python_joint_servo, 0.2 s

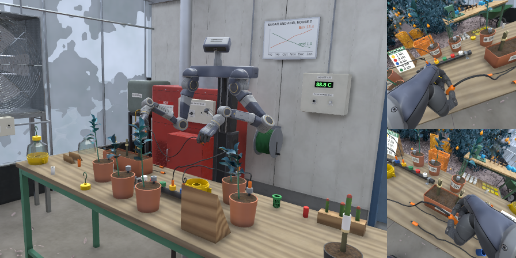R joints 19 18 6 100 31 -91 -15, 490 -247 212, -3 35 -94, 100 9 0, 1, tips 18 35 106, 18 57 108, 7 45 62, -10 43 56, -22 42 51. L joints 83 43 -96 114 39 -62 39, 456 195 211, 3 -35 -94, -100 -7 0, 2, tips 17 -35 106, 18 -58 108, 6 -45 62, -10 -43 56, -22 -42 51. Torso joints 765. Base. Camera 1899 1302 624, -77 -62 -18, -63 77 3
right.servo_j([0.335, 0.317, 0.097, 1.741, 0.543, -1.581, -0.264])
right.gripper.move(0.001)
right.move_thumb(0.018, 0.035, 0.106)
right.move_index(0.018, 0.057, 0.108)
right.move_middle(0.007, 0.045, 0.062)
right.move_ring(-0.010, 0.043, 0.056)
right.move_little(-0.022, 0.042, 0.051)
left.servo_j([1.454, 0.749, -1.673, 1.987, 0.683, -1.083, 0.677])
left.gripper.move(0.002)
left.move_thumb(0.017, -0.035, 0.106)
left.move_index(0.018, -0.058, 0.108)
left.move_middle(0.006, -0.045, 0.062)
left.move_ring(-0.010, -0.043, 0.056)
left.move_little(-0.022, -0.042, 0.051)
torso.move(0.765)
base.move(0.000, 0.000, 0.000)

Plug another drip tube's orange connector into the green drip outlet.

right.servo_j([0.319, 0.357, 0.128, 1.729, 0.660, -1.643, -0.160])
right.gripper.move(0.000)
right.move_thumb(0.020, 0.051, 0.098)
right.move_index(0.022, 0.040, 0.097)
right.move_middle(0.007, 0.045, 0.061)
right.move_ring(-0.010, 0.044, 0.054)
right.move_little(-0.022, 0.043, 0.050)
left.servo_j([1.452, 0.736, -1.599, 1.984, 0.839, -1.056, 0.658])
left.gripper.move(0.000)
left.move_thumb(0.018, -0.045, 0.101)
left.move_index(0.020, -0.046, 0.101)
left.move_ring(-0.011, -0.043, 0.056)
left.move_little(-0.022, -0.042, 0.050)
